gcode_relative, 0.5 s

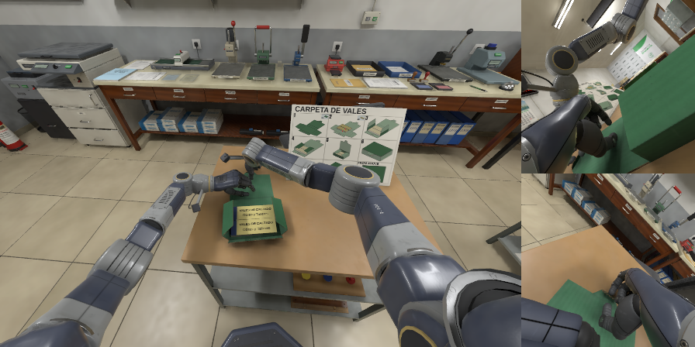R 695 -53 2, -3 0 -100, 100 -3 -3, 7, tips 18 34 105, 17 67 107, 7 43 73, -9 40 65, -21 39 59. L 584 -36 24, 4 -70 -71, 3 71 -70, 7, tips 16 -32 123, 15 -64 125, 6 -44 74, -10 -40 66, -21 -39 60. Base. Camera 112 -11 585, 71 -10 -70, -14 -99 0

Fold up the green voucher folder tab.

T1 G91 G1 X0.0 Y0.0 Z0.0 A0.0 B0.0 C0.0 S3.8
T1 M100 (thumb) 0.0 1.1 0.0
T1 M100 (index) 0.0 -1.1 -0.1
T1 M100 (middle) 0.0 0.1 -1.0
T1 M100 (ring) 0.0 0.0 -1.0
T1 M100 (little) 0.0 0.0 -1.0
T2 G91 G1 X0.0 Y0.0 Z0.0 A0.0 B0.0 C0.0 S37.3
